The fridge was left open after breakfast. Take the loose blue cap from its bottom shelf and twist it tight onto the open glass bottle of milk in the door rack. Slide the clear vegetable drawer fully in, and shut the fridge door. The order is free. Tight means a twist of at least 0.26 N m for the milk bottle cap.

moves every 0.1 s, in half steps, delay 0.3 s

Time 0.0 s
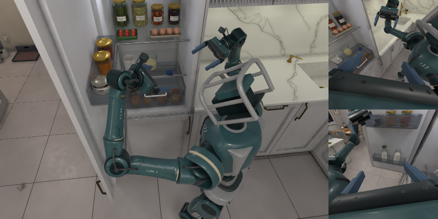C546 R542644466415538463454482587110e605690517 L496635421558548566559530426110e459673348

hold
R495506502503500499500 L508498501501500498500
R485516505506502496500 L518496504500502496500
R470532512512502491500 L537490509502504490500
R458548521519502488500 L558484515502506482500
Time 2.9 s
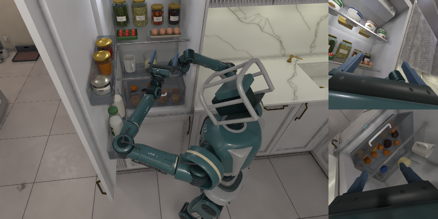C546 R514706527466580549411455512080e599695517 L500649489521452585595489471110e461684373

R497518520527488478500 L446592520485464499500e504502512
R498516516527488478500 L446586508484464496500e502502507
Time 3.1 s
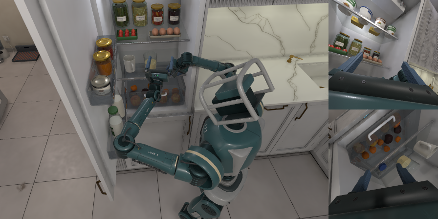C546 R514709531470577556408462504072e598695517 L494659493510455589598488483110e461686374

R498516518527488478500 L448578496481466493500e500496500
R495518524527488478500 L452566487477468492471e500490496
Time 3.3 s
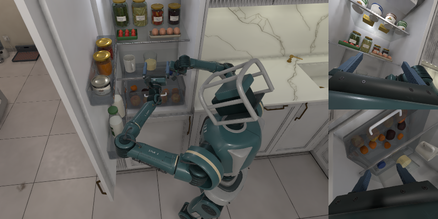C546 R513711533473574562405469495072e597695517 L488670495498460591599487497110e462686376

R494522540526490475500 L456556480476470491500e499482491
R492526561523490477500 L458548474478470490500e499480491
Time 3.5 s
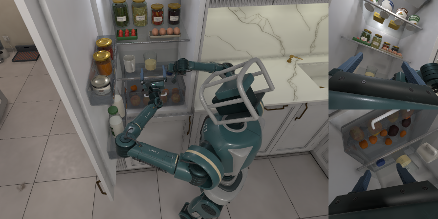C546 R513713535476569569403478488072e596695516 L482678495485466593598485511110e461686376

R491530571520492482500 L460542468478470490500e501476492
R493528572512496490500 L464536463478470490500
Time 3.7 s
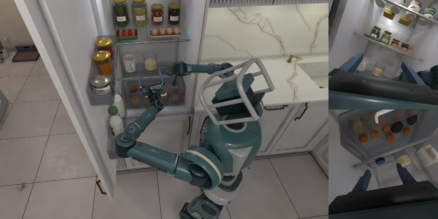C546 R512715539479564574402488483072e595695516 L477684493473475593596483523099e461685375

R494520557506498496500 L466530458478468490500
R496512539 L467528456479468492500
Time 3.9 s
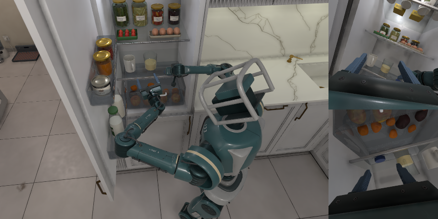C546 R511718547482559579402497479072e595696516 L473689489462483591592482535081e461682374

R499506521 L469524452479468492500
R499504508 L469520450481466493500
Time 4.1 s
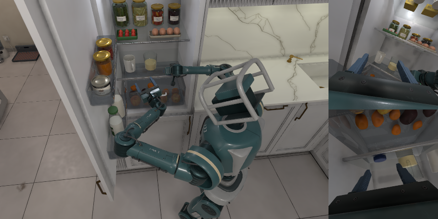C546 R510721553482558580402500478072e595697516 L469693485451492587586482547081e461680373

L472514449483466494500
L475514446483464494500
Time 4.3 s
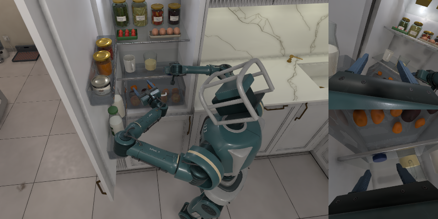C546 R510721556482557580402500478072e595697516 L466696480441500581580484558081e462678372

L476510444484464496500
L476508444484464498500
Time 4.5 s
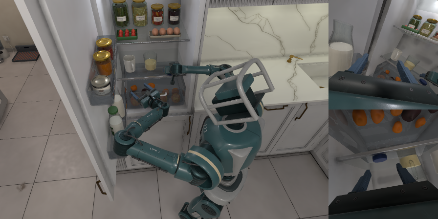C546 R510721556482557580402500478072e595697516 L463697474431507572571486569081e462677372

L478506445485466499500e507484509
L481504446487468501500
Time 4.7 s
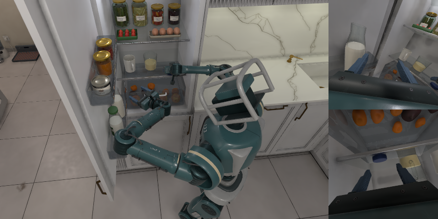C546 R510721556482557580402500478072e595697516 L460699468422512562561489579081e462676373

L484500456490474503500
L490500471493482502500
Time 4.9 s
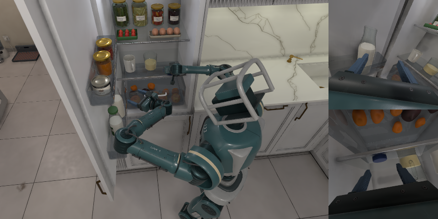C546 R510721556482557580402500478072e595697516 L458699462415516551550494586081e463674373

L494500483496488500500
L495500490498492499500
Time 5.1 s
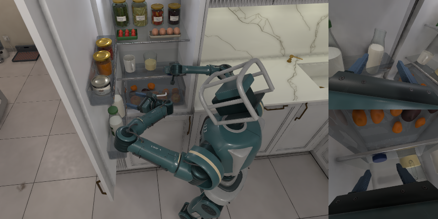C546 R510721556482557580402500478072e595697516 L456699457410517541542498591081e463673374

L498500495
hold
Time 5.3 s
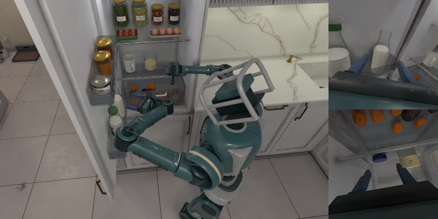C546 R510721556482557580402500478072e595697516 L455699454409517537537500593081e464673374

hold
L497502501
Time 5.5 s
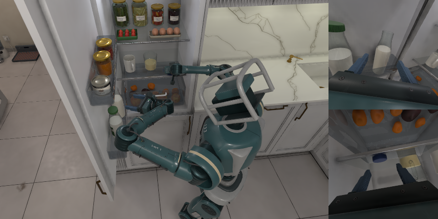C546 R510721556482557580402500478072e595697516 L455699454408518535536500593081e464673374

R500504504502502501500 L487508506
R499508508504508501500 L472516511
R500514513504512500500 L457522518
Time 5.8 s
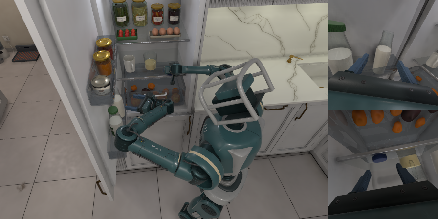C546 R510721556482557580402500478072e595697516 L455700454408518535536500593081e464673374

R501516515506514500500 L447526521
R501518515506514500500 L453522519
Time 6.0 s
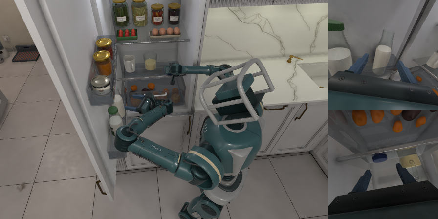C546 R510722557484556581402499481072e594697516 L452701455408518535536500593081e463674374

R501516515506514500500 L463516514
R500516513504512500500 L470508512
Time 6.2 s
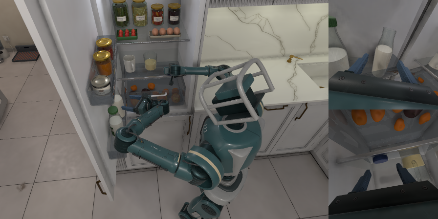C546 R510725559489554583401500487072e592698516 L445705458408518535536500593081e463676374

R502516511504510501500e488496498 L472508511
R501514509504508501500e490490498 L472508511
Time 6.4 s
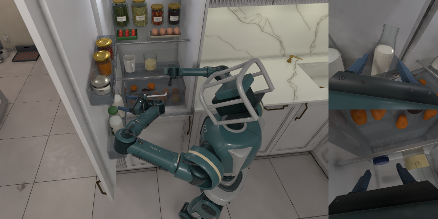C546 R510726560492553585400500491072e590699515 L442706459408518535536500593081e462678374

R501512509502506501500e490494498 L472506511
R501514509501504498500 L472504511
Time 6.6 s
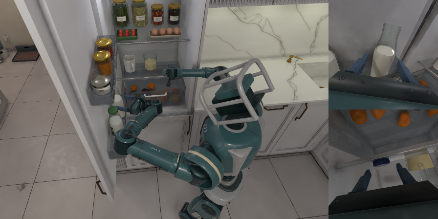C546 R510728562496551586400500495072e588699515 L439707460408518535536500593081e462678374

R500514506501502498500 L476504508
R499508502500502500500 L485502505
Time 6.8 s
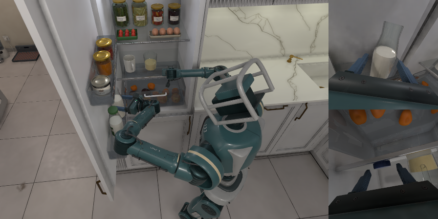C546 R510729563498550586400500497072e587698515 L436707461408518535536500593081e462679374

R500502500
hold
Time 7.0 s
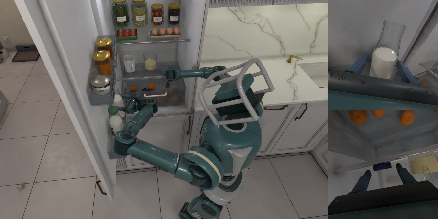C546 R510730564499550586400501498072e586699514 L433708462408518535536500593081e462679374

R500500500500500500460 L502500501500500500460
R500500500500500500460 L500500500500500500460
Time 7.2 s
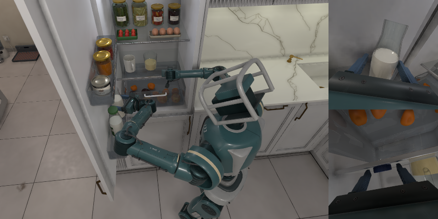C546 R510731563499550586400500499072e586699514 L432708462408518535536500593081e462680374

R500500500500500500460 L500500500500500500460
R500500500500500500460 L501500498500500500460
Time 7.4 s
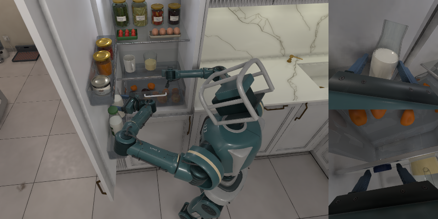C546 R510731564499550586400500499071e586699514 L432708462408518535536500593076e462680374

R500500500502500501460 L501500498500500500490
R500500500500500500490 L501500498500500500490
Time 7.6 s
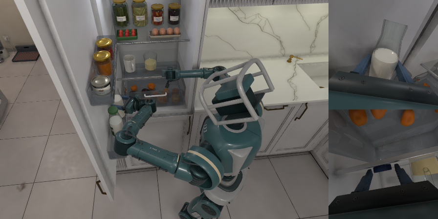C546 R510731564499550586400500499053e586699514 L433708463408517535536500593065e462680374

R500500500500500500490 L501500498500500500490
R500500500500500500490
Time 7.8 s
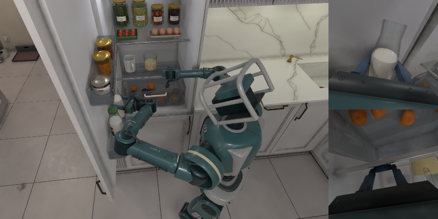C546 R510731564499550587400500499046e586699514 L432708463408517535536500593065e462680374

hold
hold
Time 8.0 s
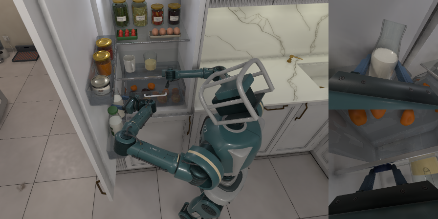C546 R510731564499550587400500499046e586699514 L432708463408517536536500593065e462680374

hold
hold
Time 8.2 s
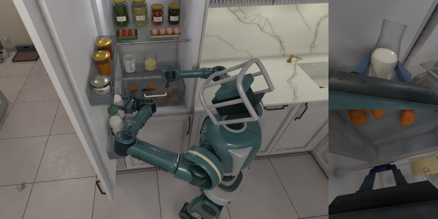C546 R510731564499550587400500499046e586699514 L432708463408517536536500593065e462680373

R500482494 L500486500
R500464487 L500468500
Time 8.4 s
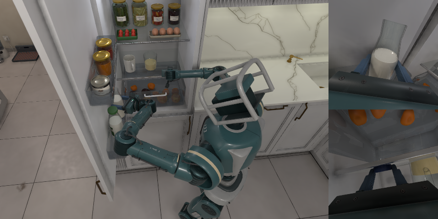C546 R510731564499550587400500499046e586699514 L432708462408517536536500593065e462680373

R500452477500498500500 L500442500e506468496
R502450465500494500500e511464504 L503428499
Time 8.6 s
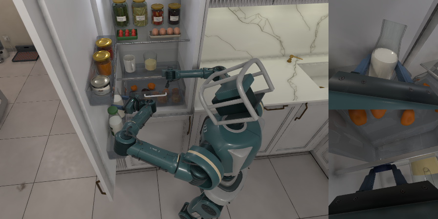C546 R510730563499550587400500499046e586698514 L432708463408518535536500593065e462679373

R504458442500488500500e519464505 L504424500e504476495
R504470419500482500500e526476505 L507428498e507470494
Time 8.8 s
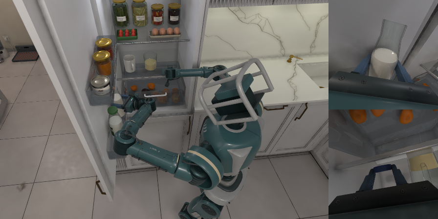C546 R510725561499550587400500498046e587696515 L432703462408518535536500593065e462676373

R504476401500474500500 L523448489e508468495
R504474397500470500500 L549460482501500503500e508470495
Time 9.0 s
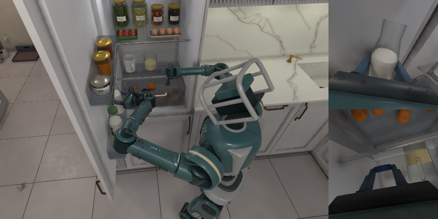C546 R510720555495550586400500494046e589692515 L433695463408518535536500593065e463673372

R502476407500468500500 L572480471
R497478422500464500500 L584490469
